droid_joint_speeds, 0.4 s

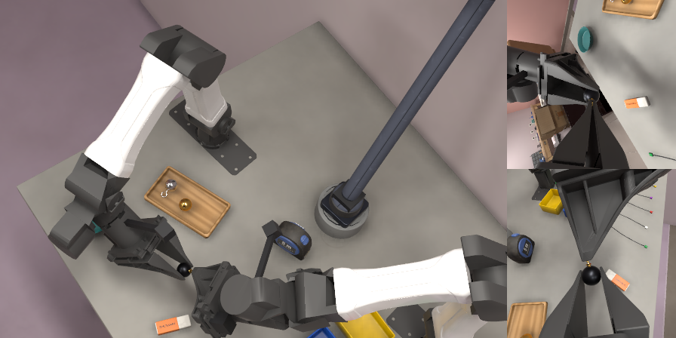R joints 10 13 106 64 41 79, 333 -91 944, -17 73 -66, 95 31 10, 24. L joints 42 2 114 12 71 67, 322 -65 962, 33 -74 -59, -11 59 -80, 1. Camera 614 213 2140, -37 -27 -89, -71 70 9

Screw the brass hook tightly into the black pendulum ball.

[0.00, 0.00, 0.00, 0.00, 0.00, 0.00, 0.81, 0.19, 0.05, -0.30, 0.21, 0.15, -2.09, 1.00]
